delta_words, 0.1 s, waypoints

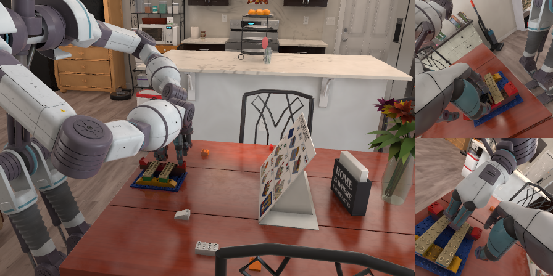R -92 571 1261, 0 100 1, 17 -1 99, 37, tips 22 18 153, 21 97 154, 9 54 93. L -178 584 1308, -1 100 1, 18 -1 98, 26, tips 22 -34 153, 34 -80 155, 10 -80 154. Base. Camera 1452, 0 36 93, 100 -1 0

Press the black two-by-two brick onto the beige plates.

R right 0 tipaway 0 close 1t500501499i500501500m500500500 L down 6 near 3 tipnear 1 close 15t502475492i498514495m499513494 B500501500
